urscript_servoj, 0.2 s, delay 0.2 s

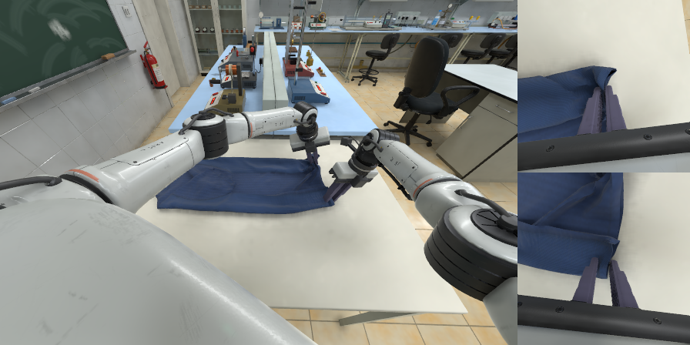R joints 79 -16 -105 9 -69 77 -20, 594 17 817, -7 18 -98, 67 -72 -18, 22. L joints 77 15 -82 43 -101 59 55, 713 131 850, 36 -21 -91, 40 -85 35, 7. Torso joints 364. Base. Head 32 46. Camera 138 43 1334, 59 37 -72, 53 -85 0
servoj([1.3849, -0.2752, -1.8245, 0.1639, -1.2001, 1.3462, -0.3435]) # right
rq_move(212) # right
servoj([1.3396, 0.2680, -1.4266, 0.7536, -1.7648, 1.0364, 0.9609]) # left
rq_move(240) # left
set_torso([0.364])
set_base([0.000, 0.000, 0.0000])
set_head([0.5577, 0.8012])

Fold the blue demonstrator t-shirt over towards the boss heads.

servoj([1.3796, -0.2722, -1.8400, 0.1639, -1.1649, 1.3424, -0.3568]) # right
rq_move(220) # right
servoj([1.3382, 0.2660, -1.4261, 0.7486, -1.7638, 1.0348, 0.9576]) # left
rq_move(239) # left
set_base([0.000, 0.000, -0.0002])
